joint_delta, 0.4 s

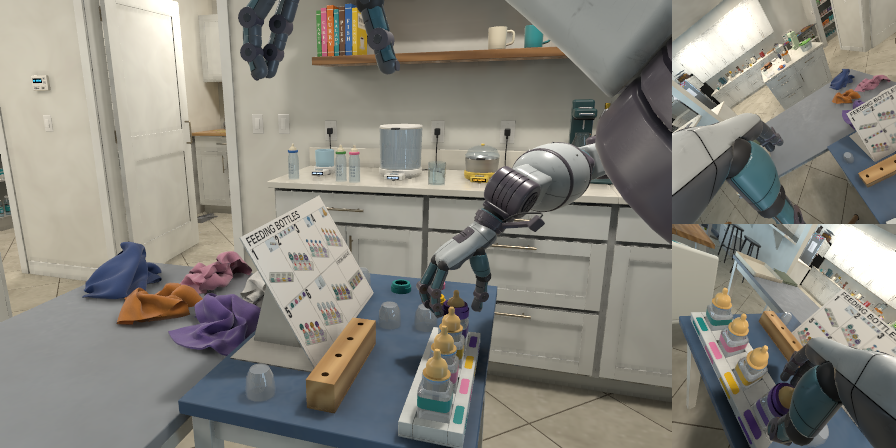R joints 83 69 -74 130 49 -58 41, 584 -217 108, 0 -2 -100, 90 44 -1, 63, tips 22 16 153, 30 100 155, 6 100 155. L joints 121 46 -56 104 72 -104 49, 715 213 568, 0 0 -100, -100 0 0, 119, tips 22 14 152, 30 -130 154, 6 -130 154. Torso joints 465. Base. Camera 529 785 535, 29 -93 -25, -96 -29 -2

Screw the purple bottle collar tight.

R549509464416821607001501t500500500i500500500m500500500 L498500499500499501500500 T501 B500500500
